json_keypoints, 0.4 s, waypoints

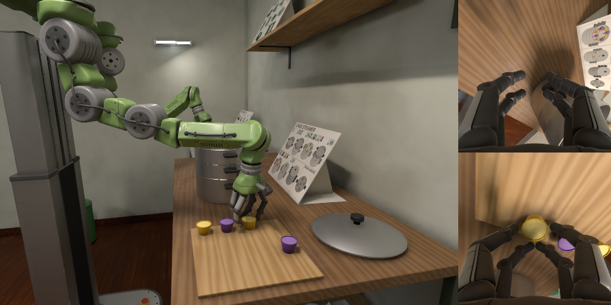R 546 -324 882, -6 13 -99, -91 -42 0, 50, tips 18 -33 146, 18 33 147, -18 8 147, -18 -8 147. L 512 269 1024, 32 -23 -92, 75 -53 40, 30, tips 18 23 147, 18 -23 146, -18 -23 147, -18 23 146. Base. Camera 364 -1035 1242, 18 96 -21, 98 -19 -2
{"right": {"points": [553.3, -339.1, 1000.6, 577.4, -309.3, 881.7, 514.0, -338.7, 882.0], "thumb": [18.4, -32.7, 146.4], "index": [18.4, 33.1, 146.9], "middle": [-18.4, 8.2, 146.9], "ring": [-18.4, -8.2, 146.9]}, "left": {"points": [473.1, 297.3, 1134.0, 530.8, 256.1, 1033.9, 493.1, 282.6, 1013.9], "thumb": [18.1, 23.3, 146.5], "index": [18.4, -22.9, 146.4], "middle": [-18.4, -22.7, 146.8], "ring": [-18.4, 23.3, 146.4]}, "base": [0.0, 0.0, 0.000]}

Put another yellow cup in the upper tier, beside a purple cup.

{"right": {"points": [552.9, -339.1, 1000.4, 570.1, -312.6, 881.5, 521.0, -335.4, 881.6], "thumb": [18.4, -24.7, 146.4], "index": [18.4, 24.1, 146.9], "middle": [-18.4, 8.0, 146.8], "ring": [-18.4, -8.0, 146.8]}, "left": {"points": [471.4, 298.1, 1133.2, 530.5, 256.4, 1034.2, 493.2, 282.8, 1013.5], "thumb": [18.1, 22.9, 146.5], "index": [18.4, -22.6, 146.4], "middle": [-18.4, -22.9, 146.8], "ring": [-18.4, 23.6, 146.4]}, "base": [-0.3, 0.3, 0.000]}
